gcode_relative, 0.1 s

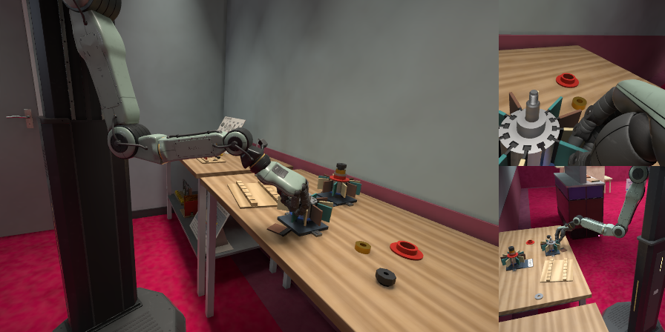R 579 354 85, 3 40 -92, 98 16 10, 0, tips 19 47 149, 31 66 149, 7 66 150, -14 51 67. Base. Camera 923 -235 372, -66 71 -24, 73 69 6

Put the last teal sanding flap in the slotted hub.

G91 G1 X3.0 Y0.7 Z-0.2 A0.4 B-0.1 C2.2 S0.0
